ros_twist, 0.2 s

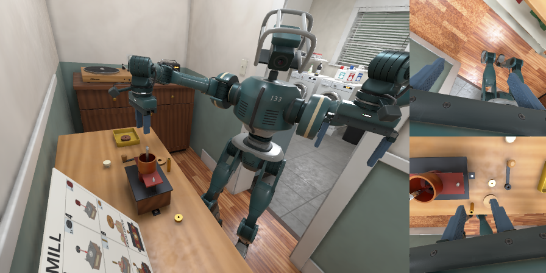R 521 -274 214, 0 -1 -100, -21 -98 1, 43. L 357 312 316, 0 0 -100, 0 -100 0, 110. Base. Camera 912 221 529, -76 -45 -47, -56 82 13

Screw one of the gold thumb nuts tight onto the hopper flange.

right_twist: {linear: {x: -0.080, y: -0.124, z: -0.192}, angular: {x: 0.02, y: 0.00, z: 0.29}}
right_gripper: {position: 0.034}
left_twist: {linear: {x: 0.000, y: 0.000, z: 0.000}, angular: {x: 0.00, y: 0.00, z: 0.00}}
left_gripper: {position: 0.110}
cmd_vel: {linear: {x: 0.000, y: 0.000}, angular: {z: 0.00}}
